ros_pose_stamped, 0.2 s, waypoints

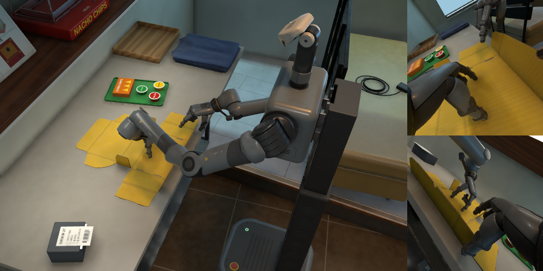R 472 -100 943, 38 20 -90, 80 43 43, 57, tips 17 -3 124, 28 96 125, 6 44 75, -13 40 67. L 588 45 897, -22 0 -97, -7 100 2, 53, tips 14 2 123, 28 -91 125, 6 -44 73, -13 -41 65. Base. Camera -21 1153 2205, 23 -67 -70, -94 -35 2
right_pose: {position: {x: 0.4723, y: -0.1003, z: 0.9427}, orientation: {x: 0.500, y: 0.838, z: 0.188, w: 0.112}}
right_gripper: {position: 0.0568}
right_thumb: {thumb_x: 0.0170, thumb_y: -0.0032, thumb_z: 0.1237}
right_index: {index_x: 0.0281, index_y: 0.0961, index_z: 0.1255}
right_middle: {middle_x: 0.0056, middle_y: 0.0440, middle_z: 0.0749}
right_ring: {ring_x: -0.0131, ring_y: 0.0400, ring_z: 0.0668}
left_pose: {position: {x: 0.5883, y: 0.0446, z: 0.8972}, orientation: {x: 0.034, y: -0.993, z: -0.004, w: 0.112}}
left_gripper: {position: 0.0532}
left_thumb: {thumb_x: 0.0138, thumb_y: 0.0022, thumb_z: 0.1234}
left_index: {index_x: 0.0276, index_y: -0.0912, index_z: 0.1252}
left_middle: {middle_x: 0.0056, middle_y: -0.0440, middle_z: 0.0731}
left_ring: {ring_x: -0.0132, ring_y: -0.0406, ring_z: 0.0652}
base: {forward: 0.0000, left: 0.0000, turn_left: 0.000}

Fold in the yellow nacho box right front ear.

right_pose: {position: {x: 0.4993, y: -0.0926, z: 0.9295}, orientation: {x: 0.452, y: 0.866, z: 0.188, w: 0.099}}
right_gripper: {position: 0.0569}
right_thumb: {thumb_x: 0.0171, thumb_y: -0.0036, thumb_z: 0.1236}
right_index: {index_x: 0.0280, index_y: 0.0960, index_z: 0.1255}
right_middle: {middle_x: 0.0056, middle_y: 0.0436, middle_z: 0.0740}
right_ring: {ring_x: -0.0130, ring_y: 0.0400, ring_z: 0.0660}
left_pose: {position: {x: 0.5850, y: 0.0489, z: 0.8770}, orientation: {x: 0.040, y: -0.992, z: -0.002, w: 0.122}}
left_gripper: {position: 0.0526}
left_thumb: {thumb_x: 0.0168, thumb_y: 0.0000, thumb_z: 0.1235}
left_index: {index_x: 0.0276, index_y: -0.0927, index_z: 0.1252}
left_middle: {middle_x: 0.0056, middle_y: -0.0440, middle_z: 0.0725}
left_ring: {ring_x: -0.0132, ring_y: -0.0406, ring_z: 0.0653}
